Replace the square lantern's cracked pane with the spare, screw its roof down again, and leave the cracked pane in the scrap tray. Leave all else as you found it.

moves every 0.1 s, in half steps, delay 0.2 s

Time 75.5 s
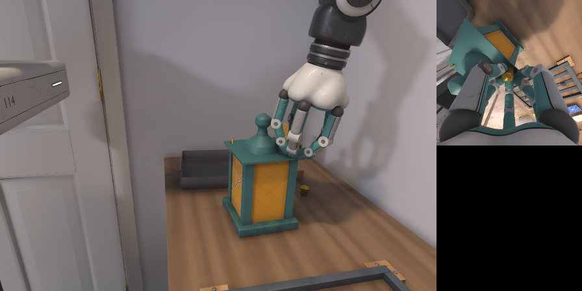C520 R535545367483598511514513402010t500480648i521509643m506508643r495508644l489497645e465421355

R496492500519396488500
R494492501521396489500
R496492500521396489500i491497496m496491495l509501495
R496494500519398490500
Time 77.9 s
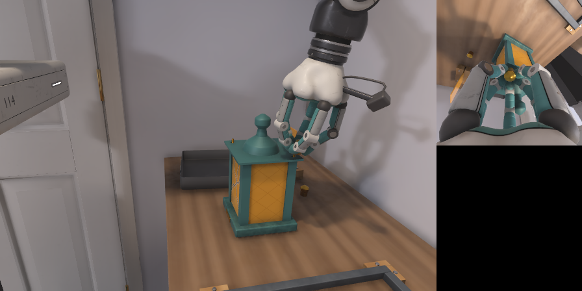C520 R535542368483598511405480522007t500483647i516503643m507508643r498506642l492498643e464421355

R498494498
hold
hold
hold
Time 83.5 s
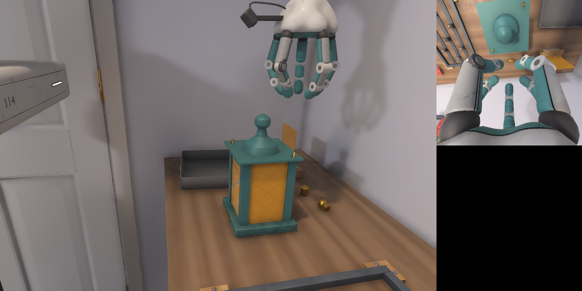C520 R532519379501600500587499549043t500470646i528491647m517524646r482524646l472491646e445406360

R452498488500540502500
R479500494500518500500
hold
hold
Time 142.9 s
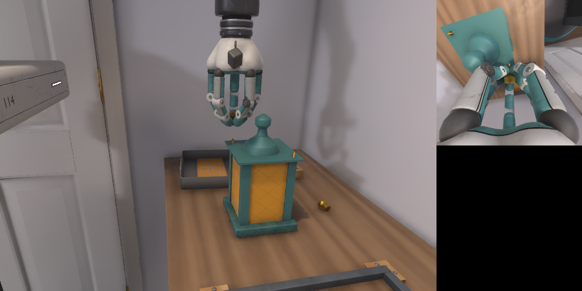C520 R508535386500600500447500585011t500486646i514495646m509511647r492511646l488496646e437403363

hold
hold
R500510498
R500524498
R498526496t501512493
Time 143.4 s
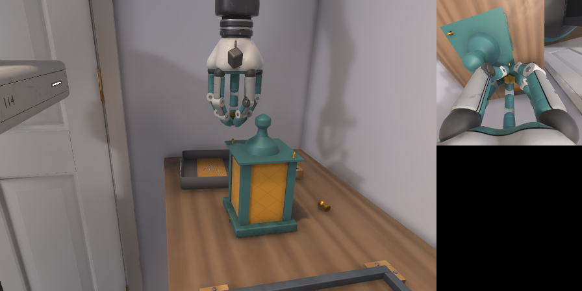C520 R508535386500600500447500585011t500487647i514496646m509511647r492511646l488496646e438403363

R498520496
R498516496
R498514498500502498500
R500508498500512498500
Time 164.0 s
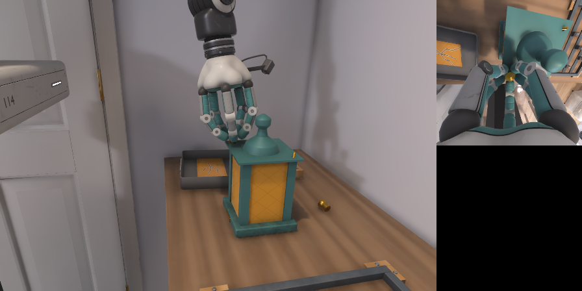C520 R507543386517598488440500420020t500483646i518494648m511515648r491515645l484496646e437404367

R500498498500494500500i501499500r498501501
R500498496493458505500m500500499r499499500
R498498496485418510500i499500500r500499500l500499500
R498498498483400512500
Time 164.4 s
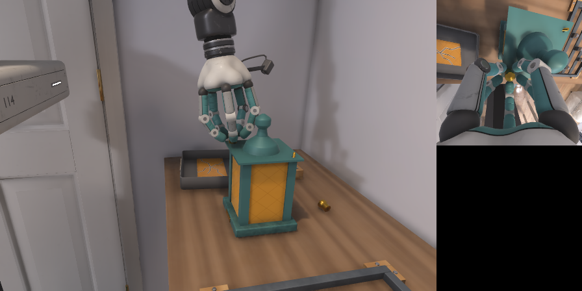C520 R508543386517598488445499417028t500478646i522493647m513518647r487519646l479494646e437404367

R498498498483398512500
R500498496483398512500
R500498496481398512500
R498498498481398512500
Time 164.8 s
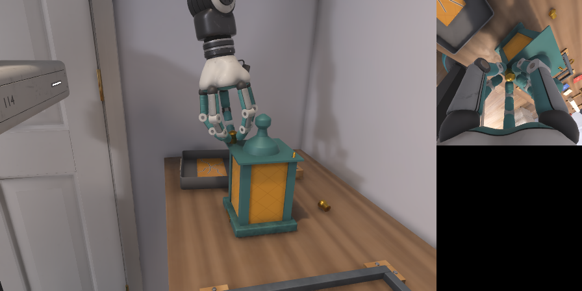C520 R507543386517598488524484404028t500478646i521493647m513518646r487518646l479493646e437404367

R498498498481398512500
R498498496483398512500
R498498496484398514500
R498498496481398512500
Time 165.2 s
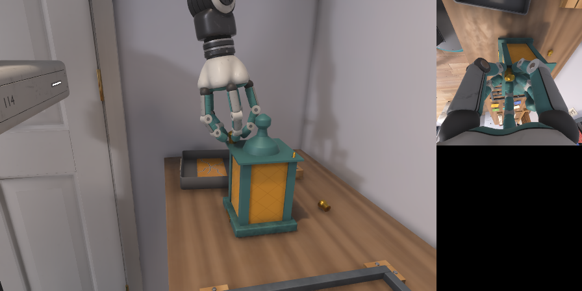C520 R507543386517598488584479451028t500478646i521493647m513518646r487518646l479493646e437404367

R500498498481398512500
R500498498481398512500
R498498498481398512500
R498498498483398512500
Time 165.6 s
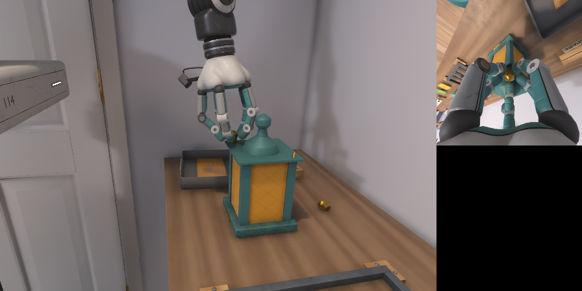C520 R508543386517598488596486525028t500478646i521493647m513518646r487518646l479493646e437404367

R498498496483398512500
R498498496481398512500
R498498498481396512500
R500500498481398512500
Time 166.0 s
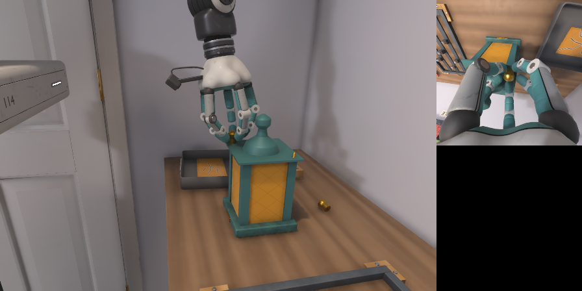C520 R507543386517598488560499580028t500478646i521493647m513518646r487518646l479493646e437404367

R500498496481398512500
R498498498481398512500t500501500i498501500m499499500r500499500l501500500
R498498498483398512500t500504500i495502500m497497500r502497500l504501500
R498498496483402512500m497497500
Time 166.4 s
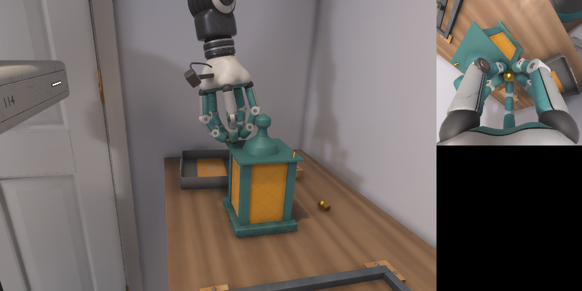C520 R508543386517598488478516596028t500478646i521493647m513518646r487517646l479493646e437404367

R498498496489436507500t500504500i495502500m497496500r503497500l504501500
R498498498496476502500t500504500i495502500m497496500r503496500l504501500
Rt500502500i494502499m497496500l504501500
R500498498500500500500t500499500i499500499m497496500r503496500l499500500
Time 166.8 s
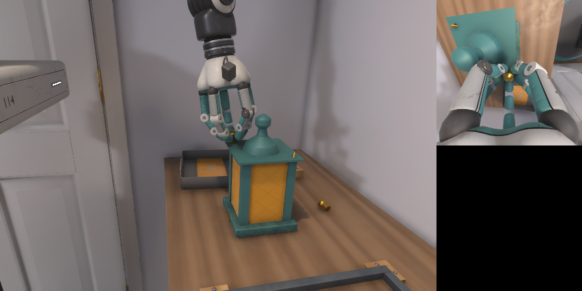C520 R507543386517598488436521574020t500482646i516495647m510514647r490515646l483494646e437404367

Rt500504498i493502496m497496497r503496497l505502497
R500500498502504500500t500508496i488504493m494491494r506491494l510504494
R500498496507538495500t500512494i483506490m491488490r509488490l516505491
R500498496513578490500l515505492
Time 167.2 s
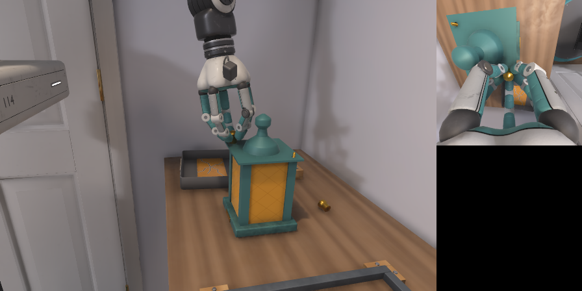C520 R507543386517598488435520574017t500482647i516495647m509513647r491513647l484494646e437404367

R498498498517598488500
R498496498519602488500i484505491l514503492
R498496498519602488500r508487492
R498498498518602486500
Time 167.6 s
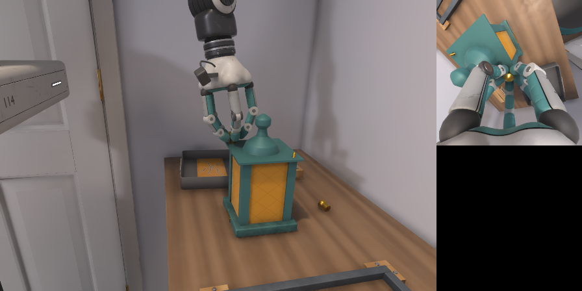C520 R508543386517598488487515598015t500484646i515495647m509512646r491513646l484495646e437404367

R498498498518602486500
R498496498518604486500
R498496498519604488500m492487491r509486490l516502491
R498498498521602487500
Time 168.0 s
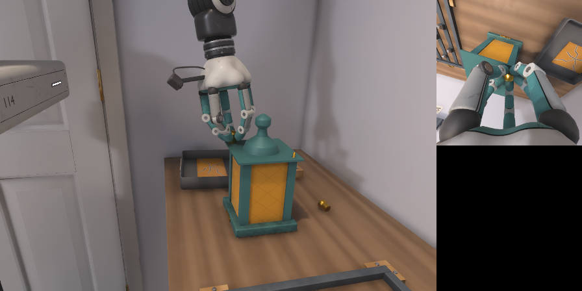C520 R507543386517598487559500581015t500485646i514496646m509513646r491513647l484496646e437404367

R498498496520602485500
R498498496518602486500
R498498498518602486500t500507496i485504491m491487490
R498498498518602486500
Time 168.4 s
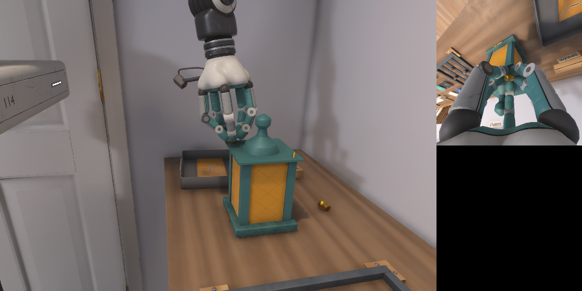C520 R507543386517598488598484507015t500485645i515496647m509513646r491514647l485496646e437404367

R498498498518602486500
R498498498519602488500
R498498498519602488500t500506498i484505491m489486490l514501493
R498498496518602486500
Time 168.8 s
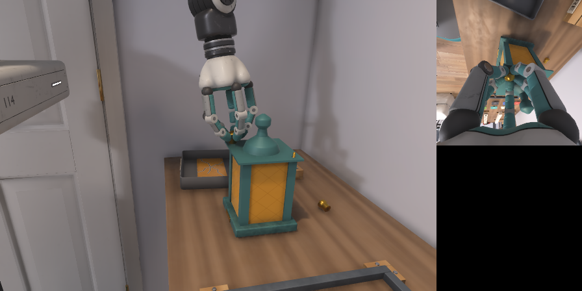C520 R507543386517598488579479443015t500486645i515496647m510513647r491514647l485496645e437404367

R498498496518604486500
R498498498516604486500
R498500498516602486500t500507496i483507489m487487489l512500494
R500500498518602486500t500507497i484508490m487489490r505487492l510499495
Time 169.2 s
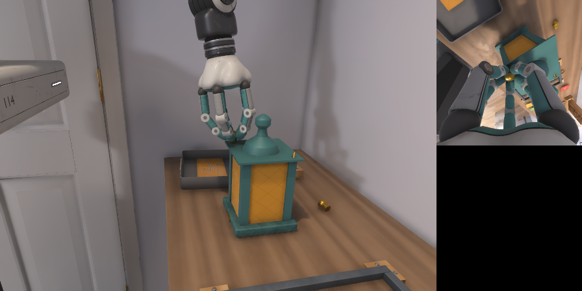C520 R507543386516598488515486402015t500485646i515495648m511512647r493513646l486496645e437404367

R500498498518600486500t500506497i486507491m489490492r505488493l509499496
R500498498511568491500t500503499i494503497m495496497r502495498l504500499
R498500498505528495500t500500499i500499500m501500500r500501500l500501500
R500500498502506498500i501500500m501501500r500501500l500501500
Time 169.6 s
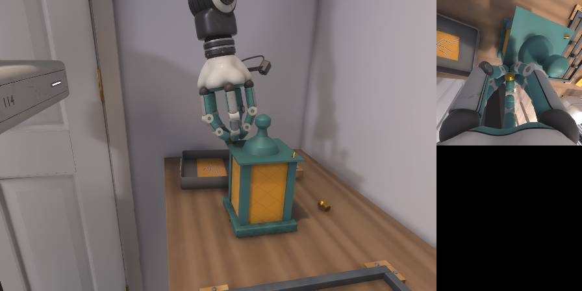C520 R507543386517598488443500418015t500484646i516494648m511512646r493513645l486496645e437404367

Rt500500499r499501500l499500499
Rt500499500i500500499m500501500r499501500l499500500
Rt500498500i502499499m501502500r498502500l498499500
Rt500494500i507498499m504506500r495505500l494497501
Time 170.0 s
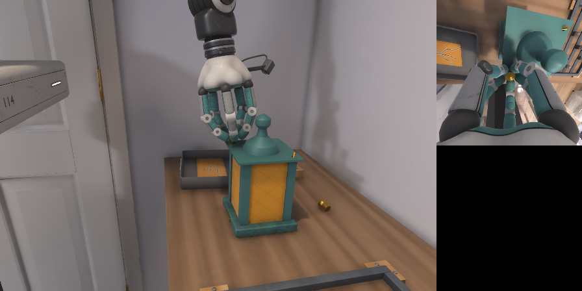C520 R507543386517598488440501420019t500483646i517494648m512513647r492515646l484496645e437404367

Rm503506500r494505501l492496501
Rt500496501i504499500m501504500r496503501l494497501
Rr498501501l498499501
hold
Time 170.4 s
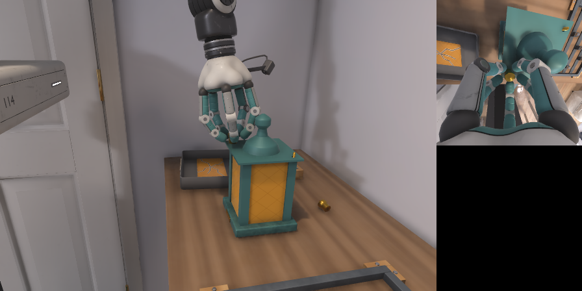C520 R508543386517598488441501420030t500477646i523492647m515518647r488519646l478493646e437404367

R496490499r499500500
R494480499
R492470501
R492466501
R492460503
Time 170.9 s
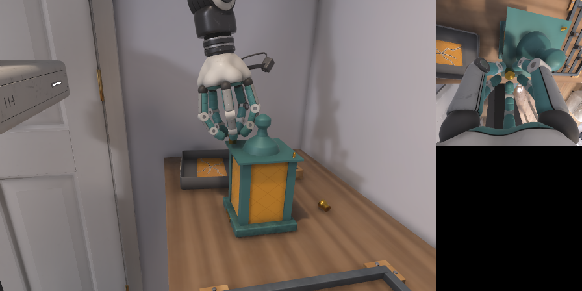C520 R507541386517598488441501420032t500476647i523492647m514519647r486520647l478493647e436403366

R490452503
R500438504498488502500
R519424506497468506500
R541436503495448511500t500497500i502500500m501503500r498502500l497499500
